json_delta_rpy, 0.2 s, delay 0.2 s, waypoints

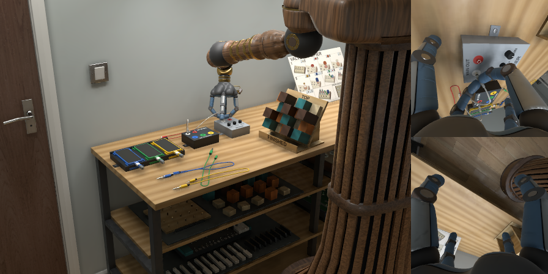R 411 -497 283, 0 0 -100, 0 100 0, 195, tips 0 -110 179, 109 0 179, 0 109 179, -109 0 179. L 754 232 60, -34 18 -92, -46 -89 0, 3, tips 0 10 162, 115 0 177, -1 -12 163, -121 0 176. Base. Camera -1331 1165 938, 85 -34 -39, -38 -93 -1

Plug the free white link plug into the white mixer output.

{"right": {"position": {"x": 0.2, "y": 0.4, "z": 0.2}, "thumb": {"thumb_x": 0.0, "thumb_y": 0.1, "thumb_z": 0.0}, "index": {"index_x": -0.1, "index_y": 0.0, "index_z": 0.0}, "middle": {"middle_x": 0.0, "middle_y": -0.1, "middle_z": 0.0}, "ring": {"ring_x": 0.1, "ring_y": 0.0, "ring_z": 0.0}}, "left": {"position": {"x": 8.5, "y": -11.0, "z": 8.3}, "rotation": {"roll": -1.0, "pitch": -0.4, "yaw": -0.1}, "grip": 0.00, "thumb": {"thumb_x": -1.0, "thumb_y": -8.5, "thumb_z": -7.4}, "index": {"index_x": -0.4, "index_y": 0.0, "index_z": 0.2}, "middle": {"middle_x": 4.4, "middle_y": 12.6, "middle_z": -9.5}, "ring": {"ring_x": -0.4, "ring_y": 0.0, "ring_z": -0.3}}, "base": {"forward": -0.1, "left": -0.2, "turn_left": 0.0}}
